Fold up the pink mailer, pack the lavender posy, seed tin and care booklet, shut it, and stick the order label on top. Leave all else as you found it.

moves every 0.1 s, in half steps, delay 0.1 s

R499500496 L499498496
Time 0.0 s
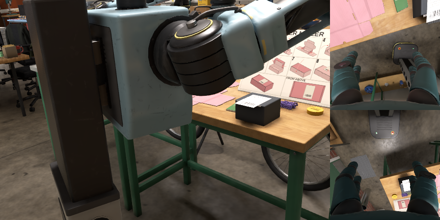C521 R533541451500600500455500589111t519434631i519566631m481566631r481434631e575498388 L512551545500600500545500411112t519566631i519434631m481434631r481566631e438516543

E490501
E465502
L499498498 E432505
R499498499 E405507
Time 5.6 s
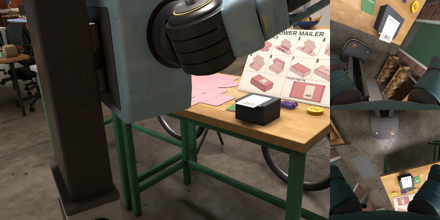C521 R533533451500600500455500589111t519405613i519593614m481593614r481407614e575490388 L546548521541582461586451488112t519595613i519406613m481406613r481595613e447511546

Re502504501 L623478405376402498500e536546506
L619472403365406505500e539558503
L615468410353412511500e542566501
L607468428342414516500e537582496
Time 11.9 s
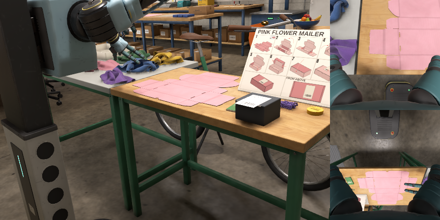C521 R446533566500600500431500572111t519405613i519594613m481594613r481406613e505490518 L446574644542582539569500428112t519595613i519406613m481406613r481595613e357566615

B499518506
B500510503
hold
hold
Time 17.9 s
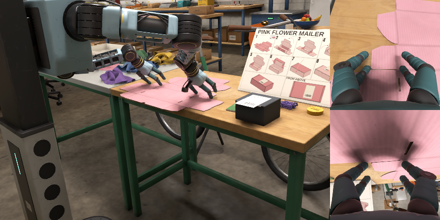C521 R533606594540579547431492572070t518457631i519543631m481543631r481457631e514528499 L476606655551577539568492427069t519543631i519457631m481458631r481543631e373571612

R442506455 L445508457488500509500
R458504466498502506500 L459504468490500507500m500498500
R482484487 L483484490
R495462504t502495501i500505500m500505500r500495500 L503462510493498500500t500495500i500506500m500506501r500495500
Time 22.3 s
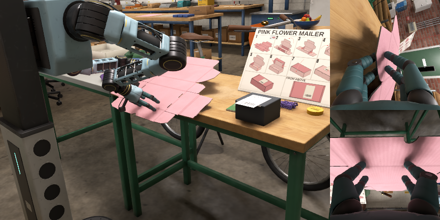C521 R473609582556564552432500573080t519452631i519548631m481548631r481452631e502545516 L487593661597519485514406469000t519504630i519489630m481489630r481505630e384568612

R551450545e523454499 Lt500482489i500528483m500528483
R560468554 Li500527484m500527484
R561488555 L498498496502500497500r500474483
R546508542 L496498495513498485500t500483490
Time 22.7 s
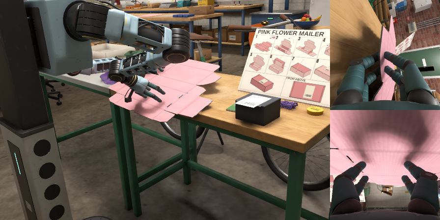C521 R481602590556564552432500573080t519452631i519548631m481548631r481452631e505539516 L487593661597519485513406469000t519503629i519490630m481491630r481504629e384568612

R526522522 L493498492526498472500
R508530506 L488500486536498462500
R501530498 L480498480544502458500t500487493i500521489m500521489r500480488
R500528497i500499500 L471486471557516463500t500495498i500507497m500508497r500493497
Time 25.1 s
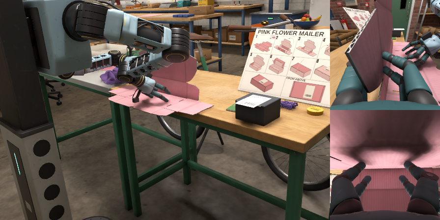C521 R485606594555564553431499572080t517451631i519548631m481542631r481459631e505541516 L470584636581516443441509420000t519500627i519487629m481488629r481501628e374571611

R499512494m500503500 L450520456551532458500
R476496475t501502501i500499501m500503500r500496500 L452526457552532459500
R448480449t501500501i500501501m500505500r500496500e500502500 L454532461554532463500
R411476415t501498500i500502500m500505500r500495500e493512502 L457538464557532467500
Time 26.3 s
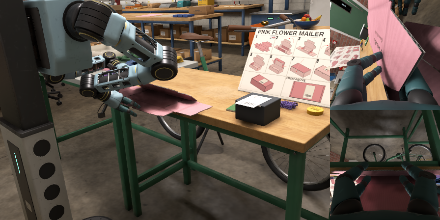C521 R452614566556564553432500573067t518458632i519542631m481541631r481459631e491558519 L453598621561542433440580497000t519503629i519489628m481485629r481500627e362574608

R509544514t500504500i500496500m500496500r500504500 L487548483541510495500
Rt500504500i500496500m500495500r500505500 L492542484527508500500
Rt500505500i500495500m500495500r500505500 L493534485515506503500
Rt500505500i500495500m500495500r500505500
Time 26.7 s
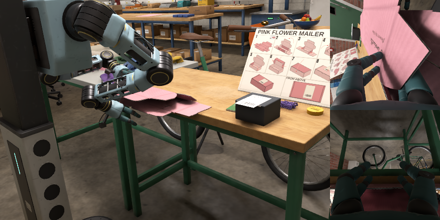C521 R453622568556564553432500573058t518463632i519538631m481536631r481464632e490559519 L452602620561552441446582516000t518504629i519489628m481481628r481497626e358575606

R500500500t500505500i500495500m500495500r500505500
Rt500505500i500495500m500495500r500505500
Rt500505500i500495500m500495500r500505500
Rt500506500i500495500m500494500r500506500
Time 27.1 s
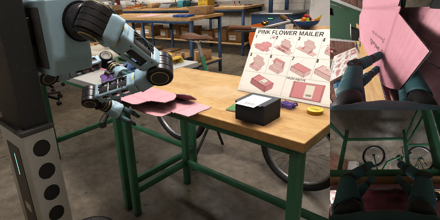C521 R453622568556564553432500573047t518469632i519532632m481531632r481469632e490559519 L452603620562552441447583518000t518504629i519489628m481481628r481497626e357575606

Rt500506500i500494500m500494500r500506500
R503500500t500506499i500494499m500494499r500506499
Rt500506499i500494499m500494499r500506499
Rt500506500i500494500m500494500r500506500
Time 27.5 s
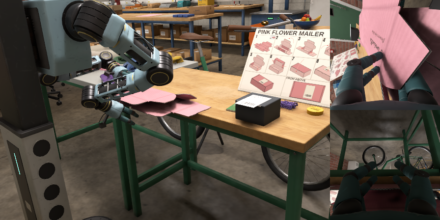C521 R453622569556564553432500573034t518476631i519526631m481524631r481475631e490559519 L451603620562552441447583518000t518504629i519489628m481482628r481497627e357575606

Ri500495500m500495500r500505500
Rt500504500i500495500m500495500r500505500
Rt500505500i500495500m500495500r500505500
Rt500505500i500495500m500495500r500505500
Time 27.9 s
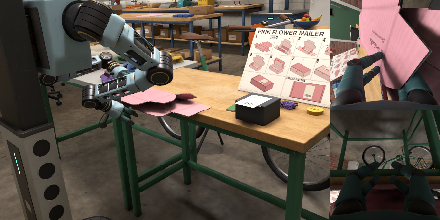C521 R453622569556564553432500573022t518482631i519520631m481519631r481481631e490559519 L451603620561552441446583518000t518504629i519489628m481482628r481497627e357575606

Rt500505500i500495500m500495500r500505500
Rt500505500i500495500m500495500r500505500
Rt500505500i500495500m500495500r500505500
Rt500505500i500495500m500495500r500505500
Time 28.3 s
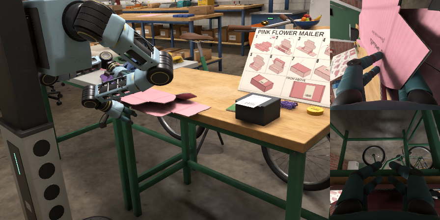C521 R453622569556564553432500573010t518488631i519515631m481513631r481487631e490559519 L451604620561553441446582518000t518504629i519489628m481482628r481497627e357575606

Rt500505500i500495500m500495500r500505500
Rt500505500i500495500m500495500r500505500
Rt500504500i500495500m500495500r500505500
Ri500495500m500496500r500504500
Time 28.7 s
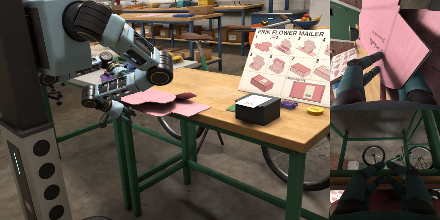C521 R453622569556564553432500573000t518494631i519509631m481508631r481492631e490559519 L451604620561553441446582518000t518504629i519489628m481482628r481497627e357575606

Rt500502499i500498499m500498499r500502499
Rt500507497i500490496m500490496r500510496
Rt500505498i500494497m500494497r500506497
hold
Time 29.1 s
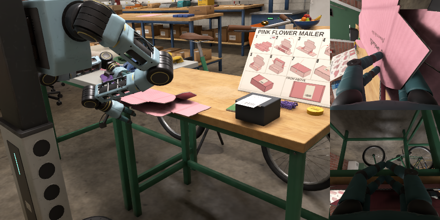C521 R453622569556564553432500573000t518496631i519508631m481506631r481494631e490559519 L451604620561553441446582518000t518504629i519489628m481482628r481498627e357575606

hold
hold
Rt500503499i500495498
hold
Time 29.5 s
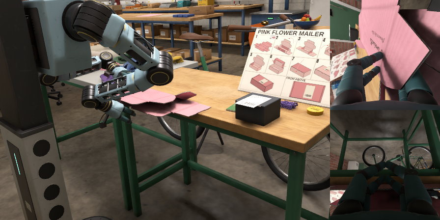C521 R453622569556564553432500573000t518496631i519508631m481506631r481494631e490559519 L451604620561553441446582518000t518504629i519489628m481483628r481498627e357575606

Rm500495498
Rt500503498r500505498
Ri500496498
hold
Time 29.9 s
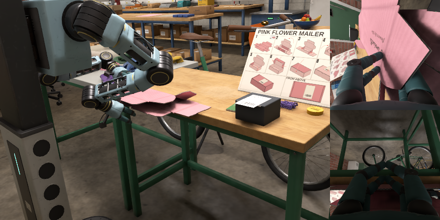C521 R453622569556564553432500573000t518495631i519508631m481506631r481494631e490559519 L451604619561553441446582518000t518504629i519489628m481483628r481498627e357575606

Rm500496498r500504498
Rt500502499
hold
hold
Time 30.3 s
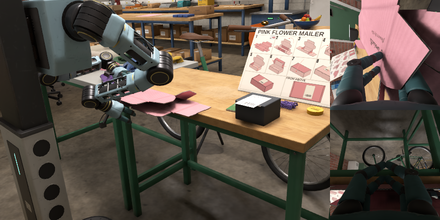C521 R453622569556564553432500573000t518495631i519508631m481506631r481494631e490559519 L451604619561553441446582518000t518504629i519489628m481483628r481498627e357575606

hold
hold
hold
hold
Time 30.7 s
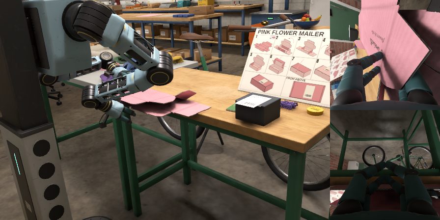C521 R453622569556564553432500573000t518495631i519508631m481506631r481494631e490559519 L451604619560553441446582518000t518504629i519489628m481483628r481498627e357575606

L501494496478498513500
Rr500504498 L504474498451492519500
L514450508422480525500
L528432523404470529500t500484490i500520489m500527488
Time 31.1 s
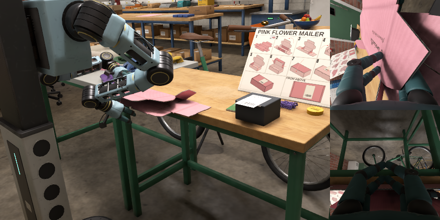C521 R453622569556564552432500573000t518495631i519508631m481506631r481493631e490559519 L451602619560547435442581505000t518504629i519490628m481485628r481499627e360575607

Ri500497498m500497498 L546422542395456535500r500479484
L560422557393450541500
L570436567400448548500
Rt500502499r500503498 L575452570411450554500t500486492i500521489
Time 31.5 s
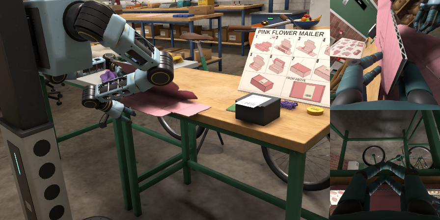C521 R453622569556564553432500573000t518495631i519508630m481507631r481494631e490559519 L459590626569521431434557451000t518502628i519489628m481486629r481499627e369574608

L573472569424454556500
L567486561438458554500
L547496544459470539500t500488493i500523487m500526486r500480485
L527500525476482522500
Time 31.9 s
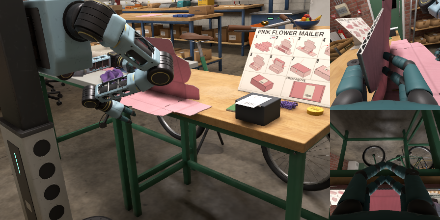C521 R453622568556564553432500573000t518495631i519508630m481507630r481493630e490559519 L470585636579516441440512421000t518501628i519488629m481486629r481499627e376571612

hold
hold
hold
hold
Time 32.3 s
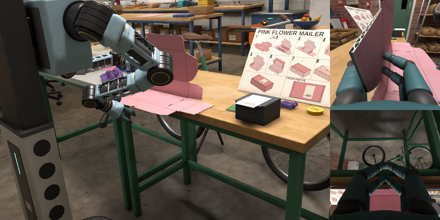C521 R453622569556564553432500573000t518495631i519508630m481506630r481493630e490559519 L472585639581517444443502418000t518501628i519488629m481487629r481499627e377570612

Lt500494497i500513494m500514494r500489493
Lt500499500i500499500m500501500r500501500
Lt500502500i500498500m500498500r500502500
Lt500504500i500496500m500496500r500504500
Lt500516501i500489501m500489500r500516502
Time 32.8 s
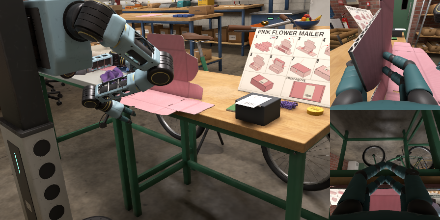C521 R453622569556564553432500573000t518495631i519508630m481506630r481493630e490559519 L472585639582517445443502418001t518503628i519485629m481484630r481501627e377570612

Lt500519502i500485501m500486500r500520503
Lt500515502i500490501m500492501r500517503
Li500498501m500499501r500510502
L485496517501498498500t500503501i500503501m500504501r500505501
